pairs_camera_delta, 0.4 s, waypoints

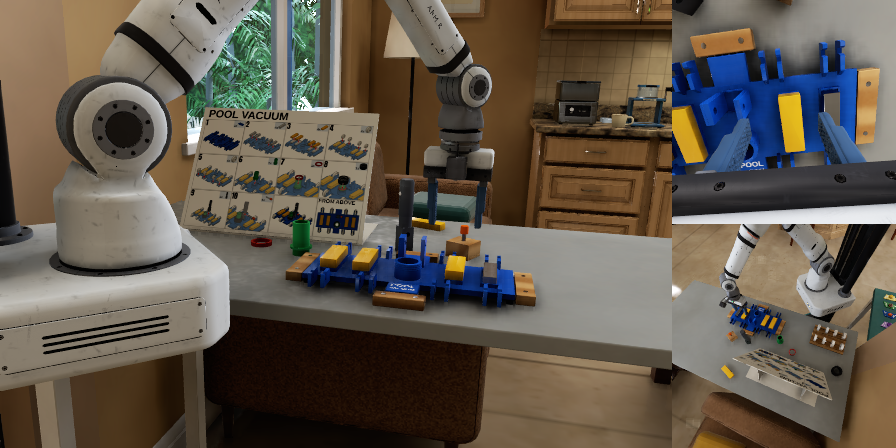R 205 -9 1031, -1 96 28, 96 9 -27, 66. Base. Camera 1169, 2 -97 -24

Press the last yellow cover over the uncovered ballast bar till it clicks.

position x=+4 y=-120 z=+114 rotation rx=+7.7 ry=+7.4 rz=-0.9 grip=+44 | base forward=+0 left=+0 turn_left=+0.0
